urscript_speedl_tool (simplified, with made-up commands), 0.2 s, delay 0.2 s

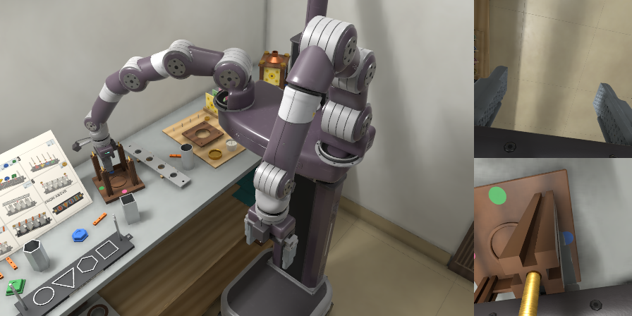R -507 1050 1179, -1 100 1, -56 -1 83, 3. L 67 776 583, 0 100 0, 75 0 -66, 94. Base. Camera 1108, -1 65 76, 100 1 0

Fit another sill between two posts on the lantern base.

right: speedl(in_tool([0.002, -0.002, 0.018, 0.00, 0.00, 0.00]), a=5)
right: rq_move(255)
left: speedl(in_tool([0.000, 0.000, 0.000, 0.00, 0.00, 0.00]), a=5)
left: rq_move(0)
set_base([0.000, 0.000, 0.00])
